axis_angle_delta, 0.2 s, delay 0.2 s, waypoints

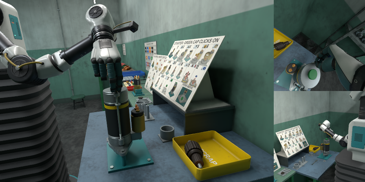R 489 -500 254, 0 0 -100, 3 -100 0, 0, tips 14 38 124, 23 54 125, 6 53 125, -10 43 56, -22 42 51. Base. Camera 461 -973 361, 18 95 -25, 98 -20 -7

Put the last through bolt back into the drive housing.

position: 0.2 -0.1 0.3; rotation: -0.01 0.00 -1.00 20.5; gripper: 0.1; thumb: 0.2 1.1 -0.4; index: -0.1 -0.4 -0.2; middle: 0.0 -0.3 -0.2; ring: 0.0 0.0 0.0; little: 0.1 -0.1 0.0
base: 0.0 0.0 0.0
